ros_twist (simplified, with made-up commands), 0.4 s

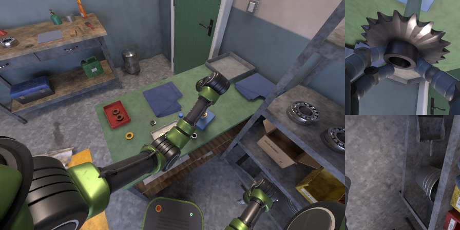R 288 -400 721, 32 -27 -91, 68 -60 42, 126, tips 0 -75 146, 12 74 147, -12 74 147. L 691 -107 1070, 48 -31 -82, 38 92 -13, 26, tips 0 21 143, 12 -26 147, -12 -17 145. Base. Camera 106 8 1642, 58 9 -81, 15 -99 0

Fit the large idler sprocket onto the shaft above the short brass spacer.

right_twist: {linear: {x: 0.000, y: 0.000, z: 0.000}, angular: {x: 0.00, y: 0.00, z: 0.00}}
right_gripper: {position: 0.126}
right_thumb: {thumb_x: 0.000, thumb_y: 0.000, thumb_z: 0.000}
right_index: {index_x: 0.000, index_y: 0.000, index_z: 0.000}
right_middle: {middle_x: 0.000, middle_y: 0.000, middle_z: 0.000}
left_twist: {linear: {x: -0.001, y: -0.001, z: -0.008}, angular: {x: 0.00, y: 0.00, z: 0.00}}
left_gripper: {position: 0.011}
left_thumb: {thumb_x: 0.000, thumb_y: 0.008, thumb_z: 0.005}
left_index: {index_x: 0.000, index_y: -0.005, index_z: 0.003}
left_middle: {middle_x: 0.000, middle_y: -0.005, middle_z: 0.002}
cmd_vel: {linear: {x: 0.000, y: 0.000}, angular: {z: 0.000}}
